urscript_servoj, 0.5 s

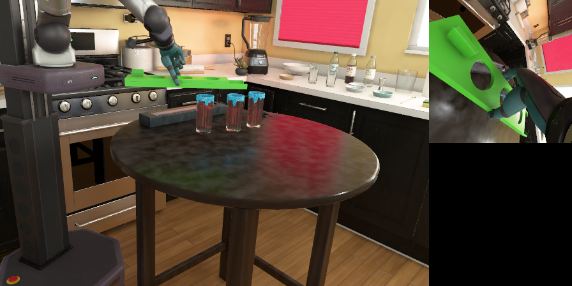R joints 27 32 36 105 32 51 -145, 480 144 1100, 34 20 -92, -51 86 0, 84, tips 16 -3 125, 24 97 126, 6 96 125, -10 43 56, -22 42 51. Torso joints 806. Base. Camera 1111 -949 1308, -37 87 -33, 91 41 6
servoj([0.4737, 0.5534, 0.6361, 1.8411, 0.5593, 0.8898, -2.5249])
rq_move(31)
set_thumb([0.016, -0.003, 0.125])
set_index([0.024, 0.097, 0.126])
set_middle([0.006, 0.096, 0.125])
set_ring([-0.010, 0.043, 0.056])
set_little([-0.022, 0.042, 0.051])
set_torso([0.806])
set_base([0.000, 0.000, 0.0000])

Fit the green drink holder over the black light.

servoj([0.1779, 0.6931, 0.7194, 1.7439, 0.3631, 0.9824, -2.5422])
rq_move(70)
set_thumb([0.015, 0.027, 0.126])
set_index([0.024, 0.082, 0.127])
set_middle([0.006, 0.079, 0.124])
set_ring([-0.011, 0.043, 0.056])
set_base([0.000, 0.000, -0.0001])
